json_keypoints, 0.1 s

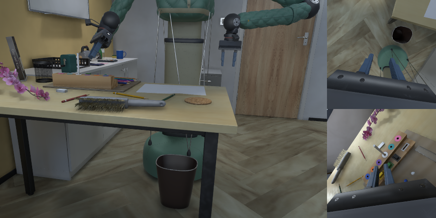R 690 -327 883, 63 -19 -75, -56 -78 -27, 15. L 382 292 842, 0 0 -100, 0 -100 0, 46. Base. Camera 1739 190 958, -95 -17 -27, -18 98 2
{"right": {"points": [614.2, -303.8, 972.8, 700.2, -313.4, 887.9, 680.4, -340.8, 878.2]}, "left": {"points": [382.4, 292.4, 961.8, 382.1, 259.0, 842.0, 382.0, 324.6, 841.7]}, "base": [0.0, 0.0, 0.000]}

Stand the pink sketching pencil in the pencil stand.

{"right": {"points": [613.1, -309.8, 964.9, 689.4, -303.2, 870.8, 666.1, -325.6, 857.0]}, "left": {"points": [383.2, 292.3, 961.6, 382.8, 258.9, 841.7, 382.7, 324.5, 841.4]}}
